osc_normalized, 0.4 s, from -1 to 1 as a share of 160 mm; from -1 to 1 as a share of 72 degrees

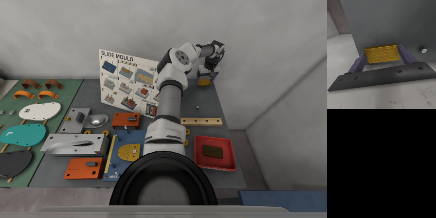R 867 -259 30, 1 0 -100, -16 99 0, 88. Base. Head 0 54. Camera 243 0 609, 58 0 -81, 0 -100 0

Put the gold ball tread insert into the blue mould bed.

[-0.157, -0.097, 0.275, 0.000, 0.000, 0.000, -0.42, 0.000, 0.000, 0.000, 0.000, 0.000]
